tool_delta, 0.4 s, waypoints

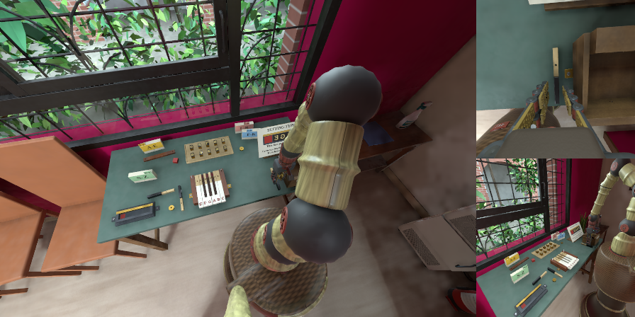R 218 847 417, 0 100 0, 97 0 24, 32. Base. Camera 905, 0 84 54, 100 0 0

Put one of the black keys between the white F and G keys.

R500502523500501501500 B500500500
